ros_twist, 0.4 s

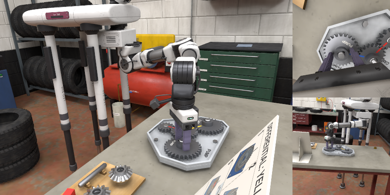R 619 -501 55, 0 0 -100, -54 84 0, 53. Base. Camera 724 -1100 429, -32 88 -34, 94 33 -4

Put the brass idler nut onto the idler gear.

twist: {linear: {x: 0.002, y: 0.001, z: 0.024}, angular: {x: 0.00, y: 0.00, z: 0.00}}
gripper: {position: 0.058}
cmd_vel: {linear: {x: 0.000, y: 0.000}, angular: {z: 0.000}}
